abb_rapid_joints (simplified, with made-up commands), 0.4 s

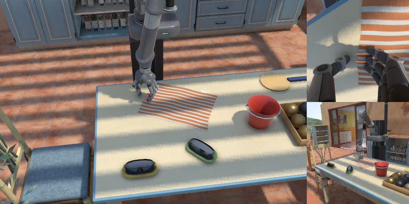R joints -8 46 -15 140 -60 -11 -1, 356 -55 30, -2 -4 -100, 46 89 -5, 44, tips 0 -35 176, 30 33 178, 0 32 178, -30 32 178. Torso joints 829. Camera 1703 -139 1203, -73 7 -68, 12 99 -2
MoveAbsJ [-8.1,46.5,-15.5,140.3,-59.6,-11.4,-0.5], v10, fine, tool0;
g_MoveTo 43.8;
Set_thumb [0.0,-34.6,176.1];
Set_index [30.3,32.6,178.3];
Set_middle [0.0,32.5,178.2];
Set_ring [-30.3,32.0,178.4];
Set_torso [829.3];

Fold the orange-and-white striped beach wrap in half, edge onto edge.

MoveAbsJ [-7.6,49.5,-19.4,138.8,-60.5,-15.5,-2.3], v80, fine, tool0;
g_MoveTo 43.9;
Set_thumb [0.0,-35.1,176.0];
Set_index [30.3,33.0,178.2];
Set_middle [0.0,32.2,178.1];
Set_ring [-30.3,32.1,178.4];
